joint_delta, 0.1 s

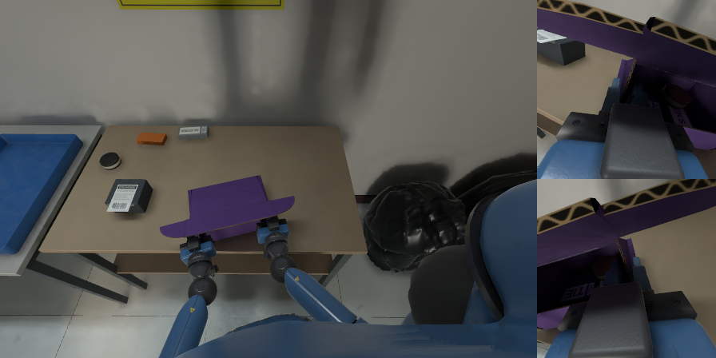R joints -28 -19 97 -95 -30 106, 499 -121 106, 99 -4 -14, -5 -99 -10, 25. L joints -27 -18 96 -95 -28 106, 501 116 106, 99 2 -14, 3 -100 9, 25. Torso joints 732. Base. Camera 102 -20 848, 56 -16 -81, -27 -96 0

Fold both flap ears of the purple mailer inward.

R461462534506462503500 L462461535506462502500 B500500500
